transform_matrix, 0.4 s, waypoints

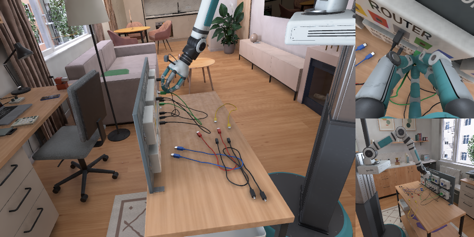R 647 271 1035, 44 50 -74, 27 -86 -43, 8, tips 0 -11 145, 11 -4 145, 6 9 145, -7 11 146, -12 -5 146. Base. Camera 108 1088 1410, 45 -75 -48, -88 -47 -9
matrix: 0.855 0.267 0.444 0.647 0.009 -0.865 0.502 0.271 0.518 -0.426 -0.742 1.035; gripper: 0.008; thumb: 0.000 -0.011 0.145; index: 0.011 -0.004 0.145; middle: 0.006 0.009 0.145; ring: -0.007 0.011 0.146; little: -0.012 -0.005 0.146
base: 0.000 0.000 0.000

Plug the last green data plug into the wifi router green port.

matrix: 0.856 0.267 0.442 0.652 0.009 -0.864 0.504 0.275 0.516 -0.427 -0.742 1.032; gripper: 0.000; index: 0.010 -0.004 0.144; middle: 0.006 0.007 0.144; ring: -0.005 0.008 0.144; little: -0.009 -0.003 0.144
